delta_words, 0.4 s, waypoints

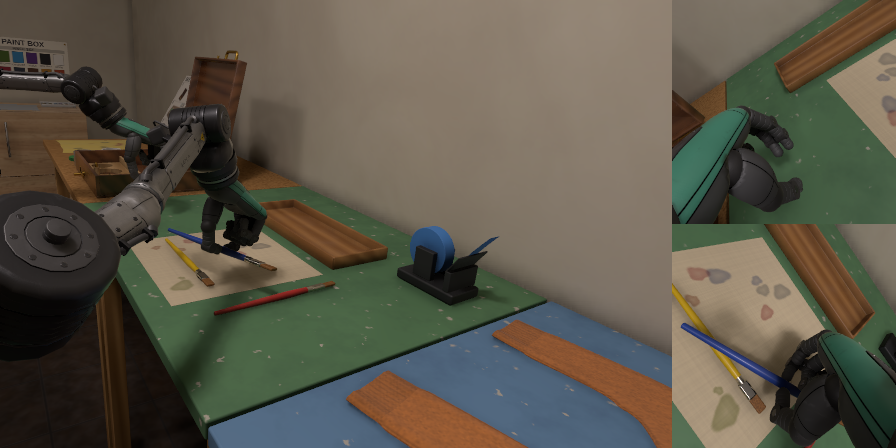R -157 296 695, -13 98 -16, 52 21 83, 2, tips 17 34 106, 19 57 108, 7 44 64, -10 42 58, -22 41 52. L -370 254 981, 12 99 -9, -82 5 -57, 34, tips 15 -22 124, 24 -71 125, 6 -71 125, -10 -40 66, -21 -39 60. Base. Camera 1120, 3 31 95, 100 -8 0

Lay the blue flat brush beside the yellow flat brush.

R left 48 down 13 away 63 tipnear 3 cw 22 close 1t500503499i501497498m500499500r500500500l500500500 L right 0 tipaway 0 open 1t500501500i500500500m500501500r500500500l500500500 B500500500
